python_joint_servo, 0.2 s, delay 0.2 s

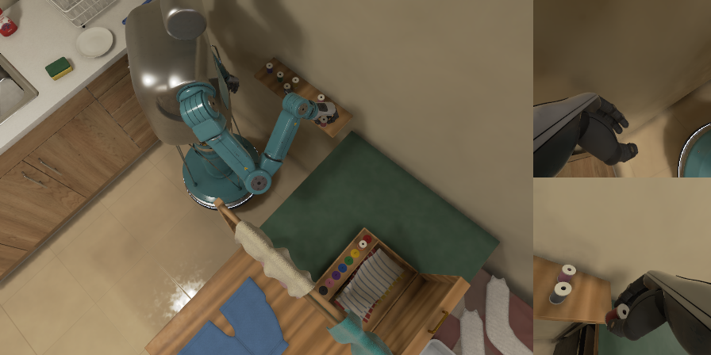R joints 27 37 -20 128 26 -93 35, 471 -244 986, 7 0 -100, 100 3 7, 20, tips 15 27 125, 21 62 126, 4 62 125. L joints 2 34 -66 65 -11 -39 118, 163 293 513, -26 -21 -94, -72 -60 34, 30, tips 15 -24 124, 21 -69 125, 4 -69 125. Torso joints 345. Base. Camera 161 -876 2226, 4 35 -94, 97 -25 -6
right.servo_j([0.479, 0.648, -0.342, 2.226, 0.460, -1.625, 0.604])
right.gripper.move(0.020)
right.move_thumb(0.015, 0.027, 0.125)
right.move_index(0.021, 0.062, 0.126)
right.move_middle(0.004, 0.062, 0.125)
left.servo_j([0.031, 0.588, -1.159, 1.133, -0.192, -0.679, 2.065])
left.gripper.move(0.030)
left.move_thumb(0.015, -0.024, 0.124)
left.move_index(0.021, -0.069, 0.125)
left.move_middle(0.004, -0.069, 0.125)
torso.move(0.345)
base.move(0.000, 0.000, 0.000)

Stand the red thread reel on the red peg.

right.servo_j([0.402, 0.752, -0.176, 2.123, 0.494, -1.541, 0.606])
right.gripper.move(0.005)
right.move_thumb(0.015, 0.037, 0.123)
right.move_index(0.020, 0.055, 0.124)
right.move_middle(0.004, 0.059, 0.124)
left.servo_j([0.031, 0.588, -1.159, 1.133, -0.192, -0.680, 2.065])
